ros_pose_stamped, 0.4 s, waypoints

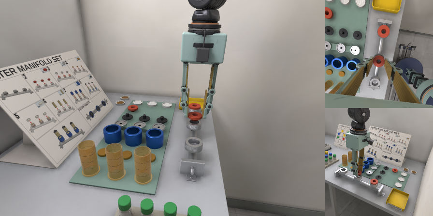R 551 -309 119, 0 0 -100, -100 -1 0, 47. Camera 582 267 389, 13 -90 -43, -99 -15 2
pose: {position: {x: 0.5510, y: -0.3088, z: 0.1191}, orientation: {x: -0.711, y: 0.704, z: -0.001, w: 0.001}}
gripper: {position: 0.0468}

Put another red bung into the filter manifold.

pose: {position: {x: 0.5511, y: -0.3089, z: 0.1096}, orientation: {x: -0.711, y: 0.703, z: -0.001, w: 0.001}}
gripper: {position: 0.0422}
